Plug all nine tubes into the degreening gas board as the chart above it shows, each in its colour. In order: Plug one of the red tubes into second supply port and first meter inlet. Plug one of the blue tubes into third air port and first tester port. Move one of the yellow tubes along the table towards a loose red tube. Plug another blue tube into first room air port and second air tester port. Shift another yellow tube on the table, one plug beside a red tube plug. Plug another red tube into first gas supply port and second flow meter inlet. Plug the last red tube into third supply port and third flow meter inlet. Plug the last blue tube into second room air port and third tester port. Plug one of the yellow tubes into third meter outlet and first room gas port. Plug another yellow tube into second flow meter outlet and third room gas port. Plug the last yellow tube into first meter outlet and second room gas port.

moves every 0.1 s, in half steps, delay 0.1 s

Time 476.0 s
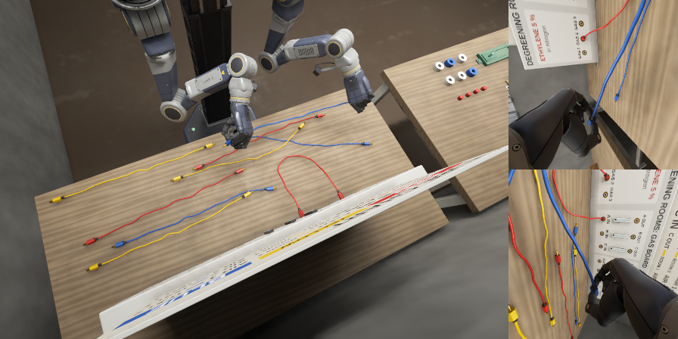C572 R492681329440564452567507426003t517534606i518559608m506545562r490544556l478542551e444692371 L614681373577564503503493600003t517466606i518442609m506454562r490457555l478458550e534695432

B496463500
B495453499
B493446499
B493441500
Lt502487493l500500501 B493438500
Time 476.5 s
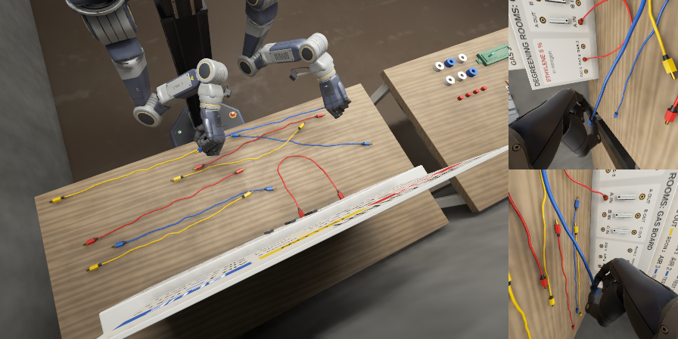C572 R467681322440564452567507426003t517534606i518559608m506545562r490544556l478542551e423692365 L589681366577564503503493600003t517466606i518442609m506454562r490457555l478458550e513695427

B493438500
R498500500 B493440500
B494445499
L500500502 B494452499
B495461500
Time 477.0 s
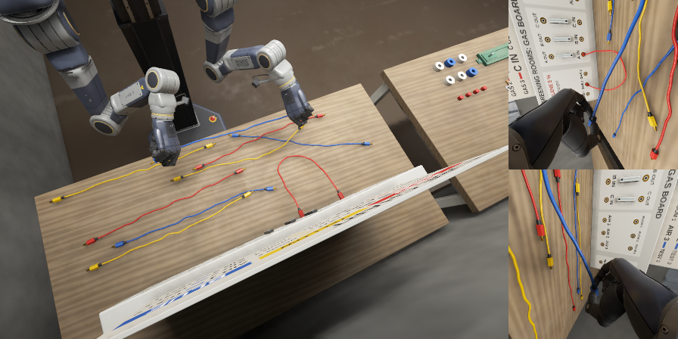C572 R434681313440564452567507426003t517534606i518559608m506545562r490544556l478542551e391692356 L557680357577564503503493600003t517466607i518442608m506454562r490456555l478458551e481695417

B497471500
B498482500
hold
hold
B500500500
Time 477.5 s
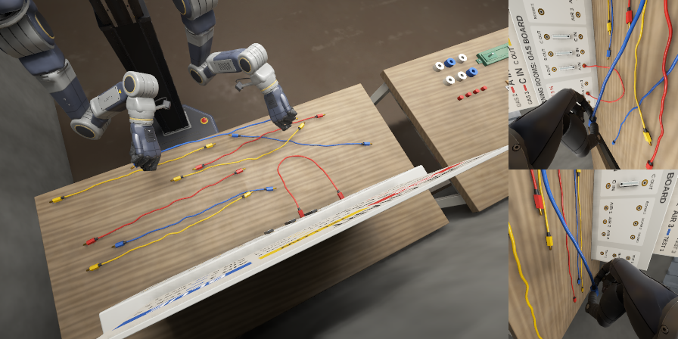C572 R424681310440564452567507426003t517534606i518559608m506545562r490544556l478542551e377692352 L546681354577564503503493600003t517466607i518442608m506454562r490456555l478458551e467695414

hold
R494498493500496498500 L483494487500504500500
R494494479499486496500 L465490469498512500500
R495490464499478494500 L450490449495520503500
R496486454499472494500 L439488435493528506500
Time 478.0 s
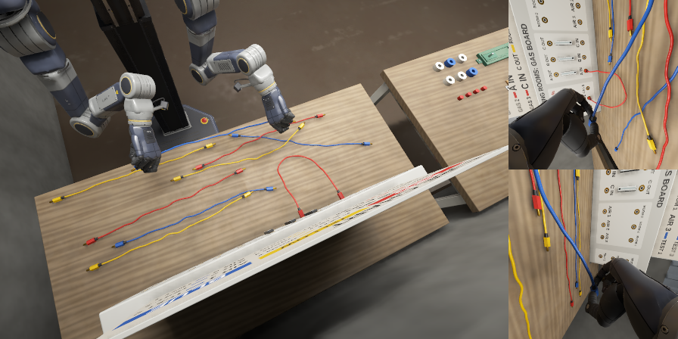C572 R424681307445565448572506431003t517534606i518559608m506545562r490544556l478542551e375693353 L542680349576565497509494599003t517466607i518442608m506454562r490456555l478458551e467695413

R498484449498468492500t502515492i503485491 L431484427493530504500
R495484448498466492500t502517490i503483489 L429484425493530504500
R495486448498466492500t502520488i504481487 L429486425493530506500
R495486448498466490500t503523485i504479484 L429486425493532506500
R497488447496468491500t504525483i505477482 L429488425493532504500
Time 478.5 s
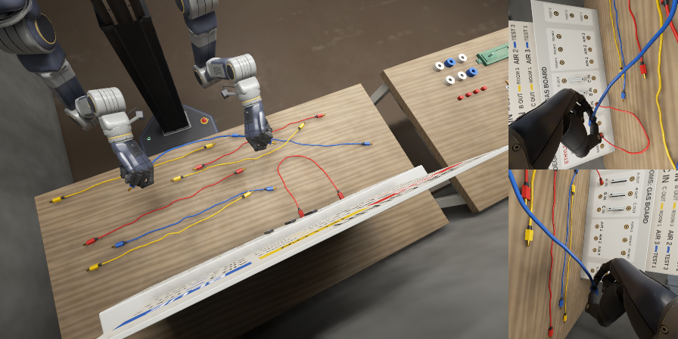C572 R424677292468567434590500456002t517534606i519558608m506545562r490544556l478542551e369694361 L523676327569567472537501593003t517466607i518442608m506454562r490456555l478458551e471695410

R499492449496468493500t504527481i505475480 L429494425493530504500
R502498451498470492500 L429500425495528505500
R504506450498470492500 L431506423495526505500t502485492i503515491
R506514452499472494500 L431512425493526504500
R509520453499474494500 L431518427493526504500t502482489i504517488m500500501
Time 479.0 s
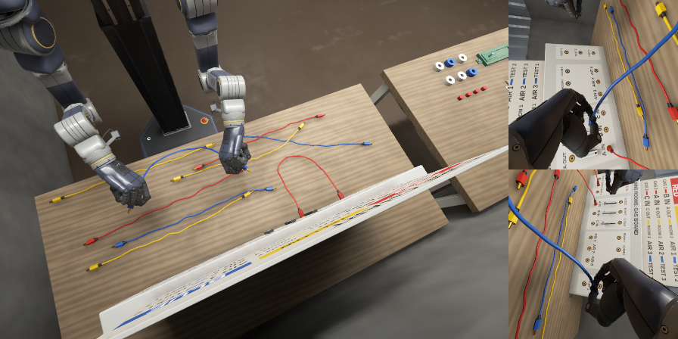C572 R426677277493567426598492484002t517534607i519559608m506545562r490544556l478542551e367694359 L503677305556567451560508579003t517466607i518442608m506454562r490456555l478458551e474694402

R511524455499474494500t504525482i505476481 L434524428495524503500t502480487i504520486
R511526455498474492500 L434528428495522503500t503477485i505522484
R513526454498476492500t504522485i505478484 L433528426493522504500t504475483i506524482
R513526454499476494500t503518488i504482487m500501499r500500498l500501499 L433526426493524504500t504473480i506525479
R513526454499474494500t502514492i503486491 L433526426495524503500
